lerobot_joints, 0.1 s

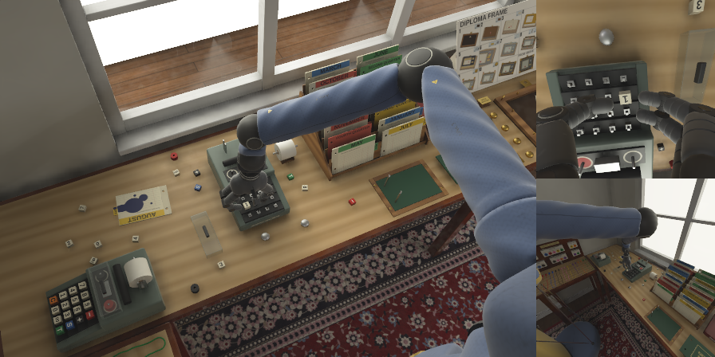R joints 81 40 -113 89 -57 -9 76, 789 -285 76, 7 2 -100, 47 88 5, 35, tips 0 -30 159, 15 28 160, -15 27 160. Torso joints 907. Base. Camera 236 199 1357, 38 -39 -84, -68 -73 3
{"j1.pos": 80.7, "j2.pos": 39.8, "j3.pos": -113.2, "j4.pos": 88.6, "j5.pos": -57.0, "j6.pos": -8.8, "j7.pos": 76.0, "grip.pos": 23, "thumb_x.pos": 0.0, "thumb_y.pos": -29.7, "thumb_z.pos": 158.9, "index_x.pos": 15.2, "index_y.pos": 27.9, "index_z.pos": 159.8, "middle_x.pos": -15.2, "middle_y.pos": 27.5, "middle_z.pos": 160.1, "t1.pos": 906.5, "forward.pos": 0.0, "left.pos": 0.0, "turn_left.pos": 0.0}

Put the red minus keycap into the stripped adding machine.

{"j1.pos": 81.6, "j2.pos": 40.8, "j3.pos": -113.0, "j4.pos": 90.0, "j5.pos": -57.8, "j6.pos": -8.5, "j7.pos": 75.1, "grip.pos": 23, "thumb_x.pos": 0.0, "thumb_y.pos": -29.7, "thumb_z.pos": 159.1, "index_x.pos": 15.2, "index_y.pos": 28.0, "index_z.pos": 159.7, "middle_x.pos": -15.2, "middle_y.pos": 27.1, "middle_z.pos": 159.8, "t1.pos": 906.6, "forward.pos": 0.0, "left.pos": 0.0, "turn_left.pos": 0.0}
